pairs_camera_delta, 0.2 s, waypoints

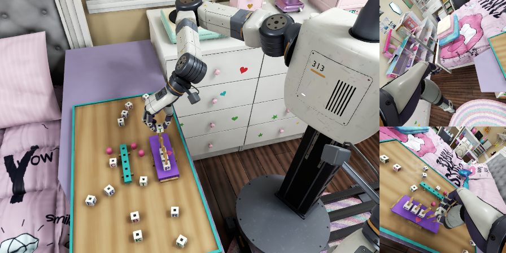R -98 -1 919, -3 70 71, -96 17 -21, 18, tips 15 31 124, 21 64 125, 4 64 125, -13 59 121, -28 61 109. L 174 240 399, -1 70 72, 77 -45 45, 96, tips 15 12 123, 21 -106 124, 4 -106 125, -13 -107 122, -28 -104 102. Base. Camera 1546, 1 -70 -72

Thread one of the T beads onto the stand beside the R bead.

R: position x=+0 y=+4 z=+5 rotation rx=+0.2 ry=+0.0 rz=+0.2 grip=-14 thumb thumb_x=+1 thumb_y=+10 thumb_z=-3 index index_x=+0 index_y=-7 index_z=-2 middle middle_x=+0 middle_y=-4 middle_z=-1 ring ring_x=+0 ring_y=+0 ring_z=+0 | L: position x=+0 y=+0 z=+0 | base forward=+0 left=+0 turn_left=+0.0
